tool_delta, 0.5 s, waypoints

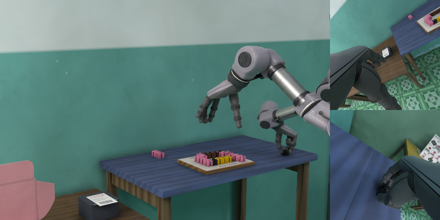R 544 587 2211, 0 100 0, 91 0 42, 19, tips 15 30 124, 22 64 125, 5 64 125, -11 40 63, -27 38 57. L 174 301 1482, -2 100 -1, 72 1 -69, 96, tips 15 12 123, 26 -105 124, 5 -106 125, -16 -106 122, -40 -102 103. Base. Camera 611, 0 18 98, 100 1 0

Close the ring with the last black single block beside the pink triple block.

R497452434500500459485t504534485i498480493m500483492r500501495l500500497 L500500500 B500500500
